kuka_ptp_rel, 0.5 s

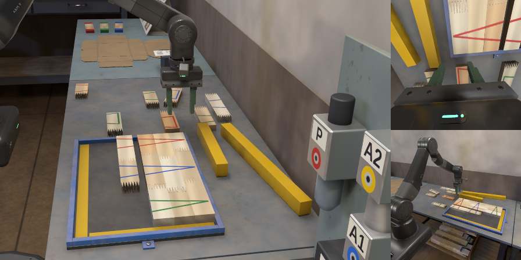R joints 2 51 69 0 60 87, 647 -88 95, 0 0 -100, -100 -1 0, 52. Torso joints 501. Base. Camera 447 -1388 619, 17 90 -41, 98 -17 2

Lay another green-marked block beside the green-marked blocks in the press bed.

PTP_REL {A1 -9.01, A2 8.63, A3 -16.46, A4 -0.02, A5 7.79, A6 9.04}
